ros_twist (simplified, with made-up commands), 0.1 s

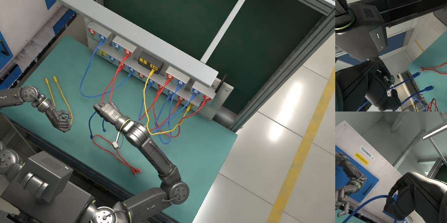R 407 36 415, 11 72 -68, 15 67 73, 0, tips 15 30 91, 16 44 92, 6 38 53, -8 36 47, -18 35 43. L 355 134 254, 52 -75 -41, 82 57 -1, 14, tips 14 -21 90, 14 -58 92, 5 -37 62, -8 -34 55, -18 -33 50. Base. Camera 16 -312 1710, 38 8 -92, 49 -86 13

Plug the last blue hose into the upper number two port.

right_twist: {linear: {x: 0.000, y: 0.000, z: 0.000}, angular: {x: 0.00, y: 0.00, z: 0.00}}
right_gripper: {position: 0.000}
right_thumb: {thumb_x: 0.000, thumb_y: 0.000, thumb_z: 0.000}
right_index: {index_x: 0.000, index_y: 0.000, index_z: 0.000}
right_middle: {middle_x: 0.000, middle_y: 0.000, middle_z: 0.000}
right_ring: {ring_x: 0.000, ring_y: 0.000, ring_z: 0.000}
right_little: {little_x: 0.000, little_y: 0.000, little_z: 0.000}
left_twist: {linear: {x: 0.050, y: -0.073, z: -0.086}, angular: {x: 0.07, y: -0.30, z: -0.22}}
left_gripper: {position: 0.014}
left_thumb: {thumb_x: 0.000, thumb_y: 0.000, thumb_z: 0.000}
left_index: {index_x: 0.000, index_y: 0.000, index_z: 0.000}
left_middle: {middle_x: 0.000, middle_y: 0.000, middle_z: 0.000}
left_ring: {ring_x: 0.000, ring_y: 0.000, ring_z: 0.000}
left_little: {little_x: 0.000, little_y: 0.000, little_z: 0.000}
cmd_vel: {linear: {x: 0.000, y: 0.000}, angular: {z: 0.00}}
